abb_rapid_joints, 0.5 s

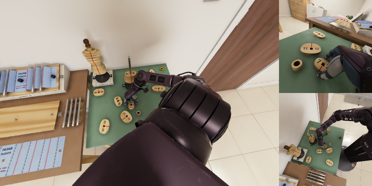R joints 0 50 -23 85 96 -63 -53, 324 -237 17, -34 26 -90, 60 80 0, 29, tips 13 10 105, 13 66 106, 5 36 62, -8 34 55, -18 33 50. Torso joints 717. Base. Head -49 61. Camera 93 -53 680, 32 -37 -87, -76 -65 0
MoveAbsJ [0.2,49.9,-22.8,85.2,96.4,-62.9,-53.4], vmax, fine, tool0;
g_MoveTo 29.0;
Set_thumb [12.5,9.7,104.8];
Set_index [12.9,66.2,105.5];
Set_middle [5.1,36.5,62.0];
Set_ring [-8.5,33.6,55.3];
Set_little [-18.2,32.7,49.6];
Set_torso [716.8];
Set_base [0.0,0.0,0.0];
Set_head [-49.2,60.6];

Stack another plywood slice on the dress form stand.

MoveAbsJ [0.4,49.4,-23.1,84.4,95.9,-62.8,-54.4], vmax, fine, tool0;
g_MoveTo 31.5;
Set_thumb [12.2,8.6,104.4];
Set_index [12.9,69.3,105.5];
Set_middle [5.1,36.4,63.0];
Set_ring [-8.5,33.6,56.3];
Set_little [-17.1,32.7,49.8];
Set_base [-0.2,-0.1,0.0];
Set_head [-49.1,60.6];
